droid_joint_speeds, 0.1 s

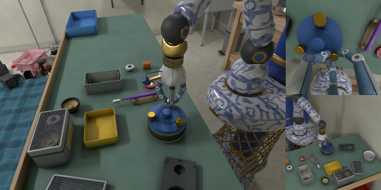R joints 35 15 47 114 -12 56 134, 444 46 971, 0 2 -100, -44 -90 -1, 19, tips 0 -16 147, 16 10 147, -16 8 147. Torso joints 496. Base. Camera 684 469 1413, -24 -72 -65, -94 35 -4

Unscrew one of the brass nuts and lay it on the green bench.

[0.40, 0.11, 0.49, 0.04, -0.24, -0.01, -1.96, 0.97, 0.000, 0.000, 0.000, -0.010, -0.010, -0.005, 0.011, -0.009, -0.010, 0.003, 0.000, 0.000, 0.00]
